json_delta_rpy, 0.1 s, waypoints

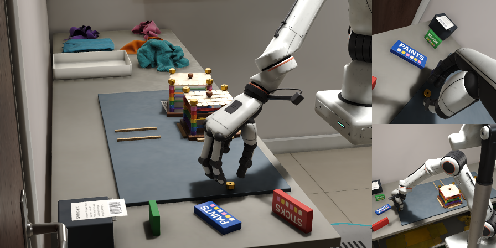R 601 376 55, 0 0 -100, 96 26 0, 38, tips 21 37 176, 33 96 178, 9 96 178, -14 57 94, -30 55 85. Base. Camera 981 1706 711, -18 -92 -36, -98 20 0

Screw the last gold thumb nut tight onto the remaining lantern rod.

{"arm": {"position": {"x": 0.0, "y": 0.3, "z": -5.1}, "rotation": {"roll": 0.1, "pitch": -0.2, "yaw": -0.7}, "grip": 0.26, "thumb": {"thumb_x": 0.1, "thumb_y": 2.4, "thumb_z": 0.5}, "index": {"index_x": 0.0, "index_y": -3.5, "index_z": 0.0}, "middle": {"middle_x": 0.0, "middle_y": -3.0, "middle_z": 0.0}, "ring": {"ring_x": 0.0, "ring_y": -0.1, "ring_z": 0.0}, "little": {"little_x": 0.9, "little_y": 0.3, "little_z": -0.9}}, "base": {"forward": 0.0, "left": -0.3, "turn_left": 0.0}}
